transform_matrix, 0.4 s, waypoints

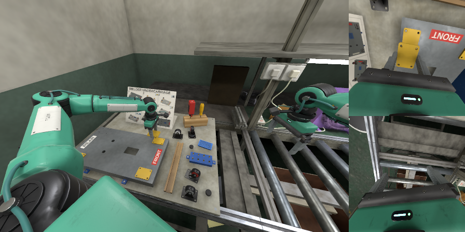R 638 -182 264, 0 -1 -100, 82 58 0, 110. L 515 428 110, 0 -1 -100, -96 -27 0, 53. Base. Camera 116 32 644, 69 41 -59, 51 -86 0
right matrix: -0.576 0.818 0.001 0.638 0.818 0.576 -0.006 -0.182 -0.005 -0.003 -1.000 0.264; gripper: 0.110
left matrix: 0.273 -0.962 0.002 0.515 -0.962 -0.273 -0.006 0.428 0.007 -0.001 -1.000 0.110; gripper: 0.053
base: 0.000 0.000 0.000

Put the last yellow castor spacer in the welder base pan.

right matrix: -0.576 0.818 0.002 0.638 0.818 0.576 -0.006 -0.182 -0.006 -0.002 -1.000 0.264
left matrix: 0.282 -0.959 0.000 0.468 -0.959 -0.282 0.002 0.574 -0.002 0.000 -1.000 0.126; gripper: 0.042
